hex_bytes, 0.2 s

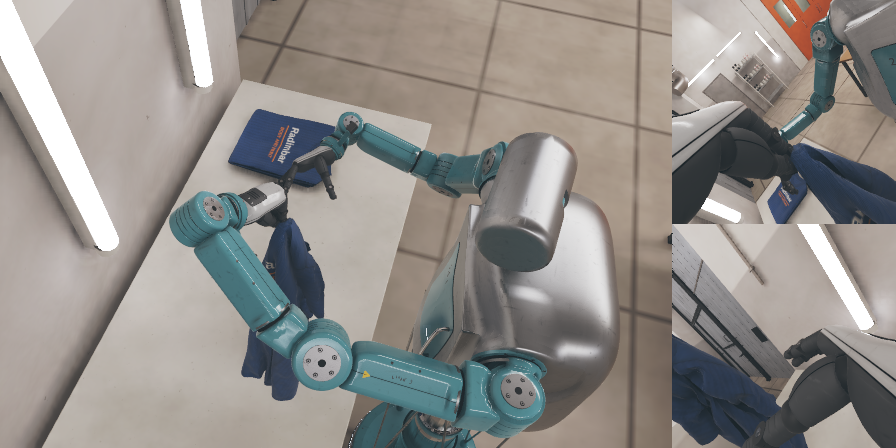R -18 1189 893, 3 18 -98, -100 0 -3, 96, tips 15 -12 123, 21 106 124, 4 106 125. L -70 945 647, 16 97 20, -59 25 -77, 0, tips 14 -47 124, 23 -50 126, 4 -44 124. Base. Camera 1726, 3 83 56, 100 -4 0

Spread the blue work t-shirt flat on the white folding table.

800800800800800800000800800800800800800800800800800800800800800800FFF800800800800800800800800800800800800
